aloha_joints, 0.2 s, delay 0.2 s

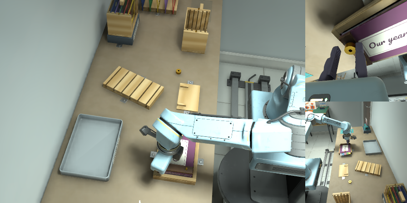R joints -79 61 -74 99 38 85 162, 479 315 865, 0 0 -100, -31 -95 0, 32. Torso joints 443. Camera 474 866 1859, 7 -62 -78, -99 -14 3
[-1.372, 1.057, -1.284, 1.734, 0.655, 1.477, 2.831, 0.44, 0.443]

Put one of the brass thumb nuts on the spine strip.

[-1.337, 0.996, -1.203, 1.730, 0.616, 1.395, 2.579, 0.44, 0.444]
